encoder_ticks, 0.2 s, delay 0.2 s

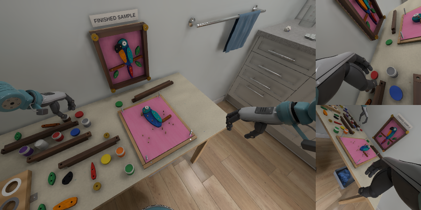R joints 12 52 6 128 75 -83 -19, 402 -290 145, 0 0 -100, 64 77 1, 44, tips 15 17 125, 23 75 125, 6 76 126. L joints 88 77 -96 103 66 -39 28, 523 402 102, 0 0 -100, -99 16 0, 30, tips 15 -24 125, 24 -69 125, 7 -69 125. Torso joints 263. Base. Head 0 49. Camera 164 0 555, 66 0 -75, 0 -100 0
2180,2644,2120,3500,2905,1104,1833,44,15,17,125,23,75,125,6,76,126,3045,2922,957,3217,2803,1600,2362,30,15,-24,125,24,-69,125,7,-69,125,263,0,0,2048,2048,2601

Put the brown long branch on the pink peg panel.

2181,2644,2119,3499,2904,1104,1833,44,15,17,125,23,75,125,6,76,126,3011,2975,975,3103,2854,1634,2338,30,15,-24,125,24,-70,125,7,-69,125,263,0,0,2048,2047,2601
